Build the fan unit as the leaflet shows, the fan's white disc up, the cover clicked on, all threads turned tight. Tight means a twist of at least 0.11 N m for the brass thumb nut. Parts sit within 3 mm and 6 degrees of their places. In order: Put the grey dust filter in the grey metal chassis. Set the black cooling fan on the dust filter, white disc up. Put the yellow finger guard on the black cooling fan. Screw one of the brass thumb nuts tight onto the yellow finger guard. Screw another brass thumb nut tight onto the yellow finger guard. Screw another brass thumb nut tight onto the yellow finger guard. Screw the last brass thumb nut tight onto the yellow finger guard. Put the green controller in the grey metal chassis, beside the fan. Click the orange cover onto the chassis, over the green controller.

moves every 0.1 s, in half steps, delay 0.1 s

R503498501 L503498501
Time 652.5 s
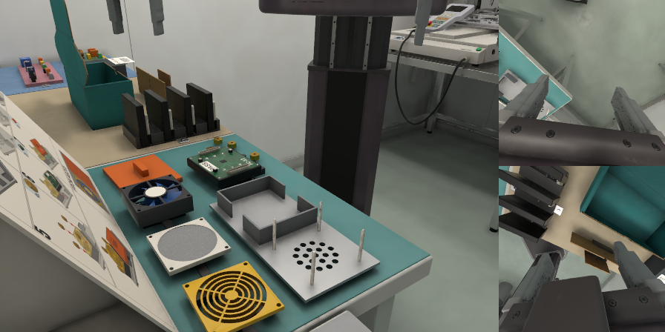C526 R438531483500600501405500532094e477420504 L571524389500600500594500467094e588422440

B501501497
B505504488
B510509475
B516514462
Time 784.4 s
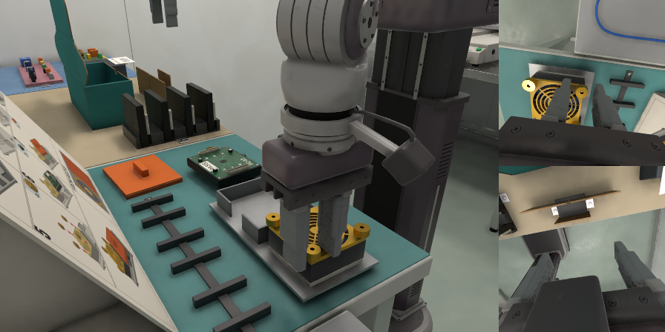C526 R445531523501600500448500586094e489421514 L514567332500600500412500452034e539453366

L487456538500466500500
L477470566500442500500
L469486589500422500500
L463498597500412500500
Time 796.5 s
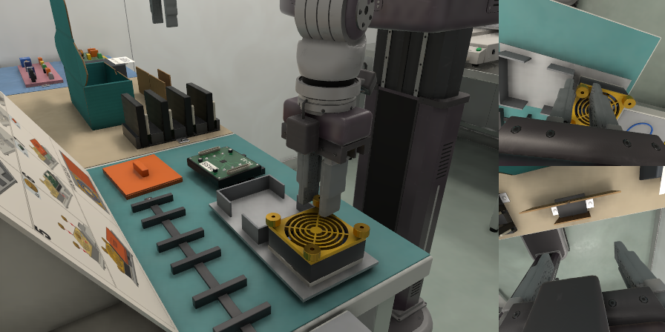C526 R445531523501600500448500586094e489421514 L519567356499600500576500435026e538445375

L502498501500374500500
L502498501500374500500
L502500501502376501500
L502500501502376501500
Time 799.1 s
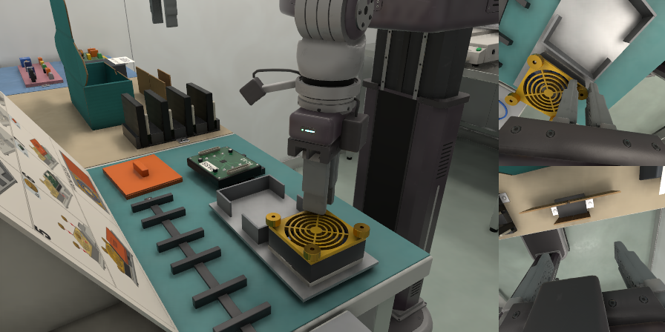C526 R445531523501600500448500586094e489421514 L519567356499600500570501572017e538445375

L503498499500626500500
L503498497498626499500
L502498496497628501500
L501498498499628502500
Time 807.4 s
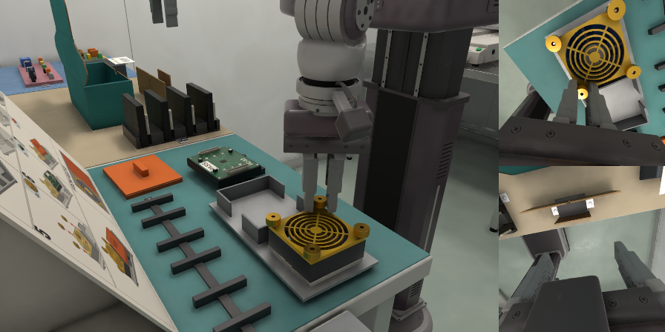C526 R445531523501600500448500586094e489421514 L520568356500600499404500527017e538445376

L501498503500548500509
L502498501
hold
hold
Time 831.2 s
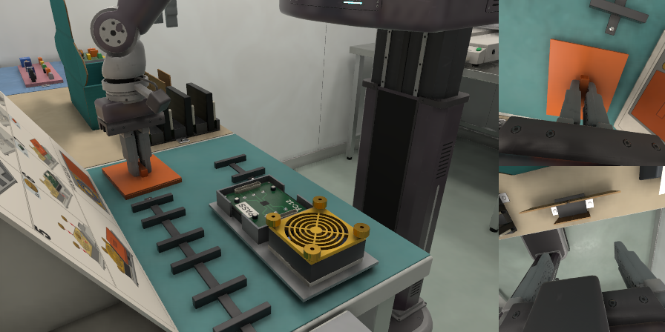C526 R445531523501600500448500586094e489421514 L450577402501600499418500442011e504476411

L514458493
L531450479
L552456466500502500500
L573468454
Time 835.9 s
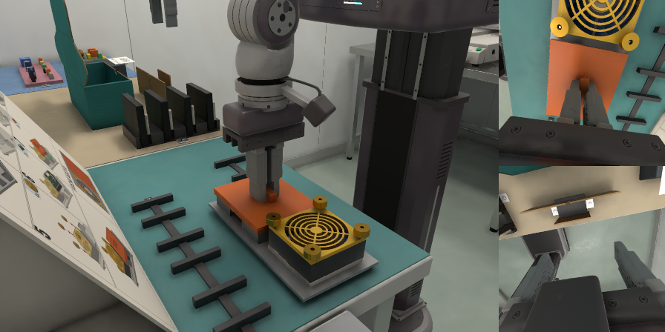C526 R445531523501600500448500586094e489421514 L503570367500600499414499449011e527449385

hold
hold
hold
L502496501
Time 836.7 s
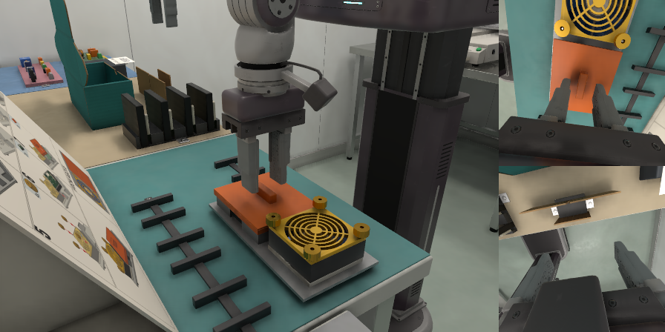C526 R445531523501600500448500586094e489421514 L503562367500600498414499449035e529442386

L516418489
L526424481
L538434469
L548442460
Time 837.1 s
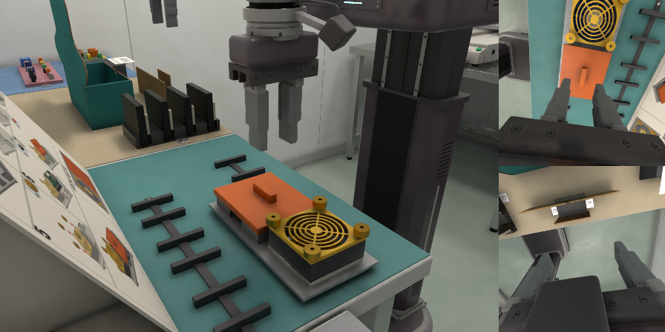C526 R445531523501600500448500586094e489421514 L507546364500600498414499449035e537430388

L554448458
L553452460
L544462465
L533472475
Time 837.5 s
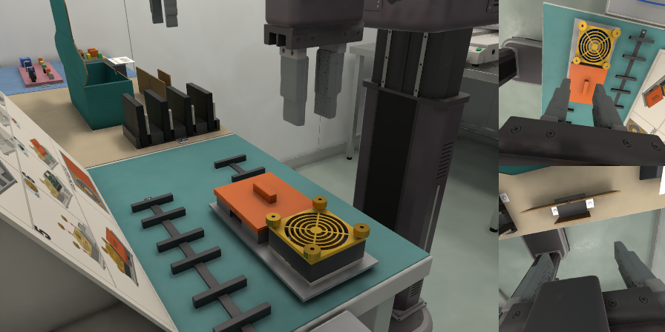C526 R445531523501600500448500586094e489421514 L517537355500600499414499449035e546424387

L517484486
hold
hold
hold
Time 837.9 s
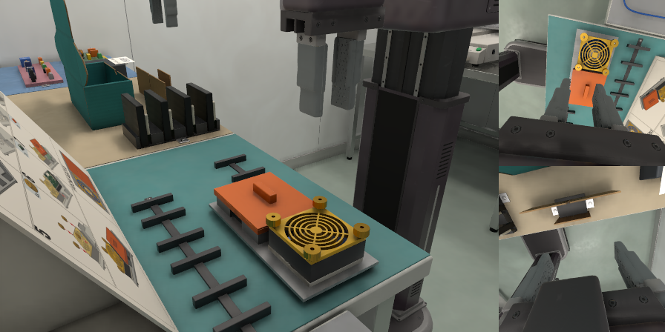C526 R445531523501600500448500586094e489421513 L519535354500600499414499449035e548423386

hold
hold
hold
hold
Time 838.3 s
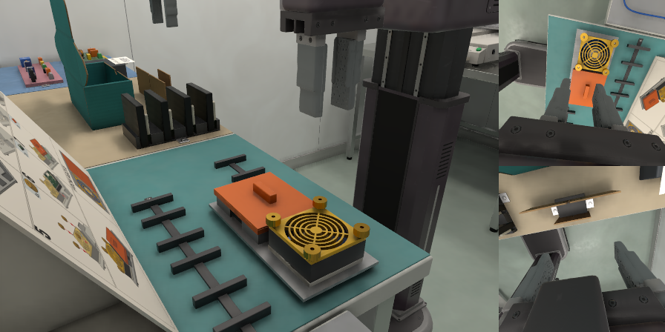C526 R445531523501600500448500586094e489421514 L519535354500600499414499449035e548423386

hold
hold
hold
hold
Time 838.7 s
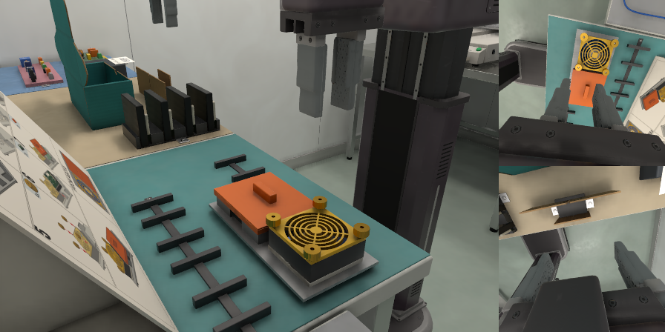C526 R445531523501600500448500586094e489421514 L519535354500600499414499449035e548423386

done
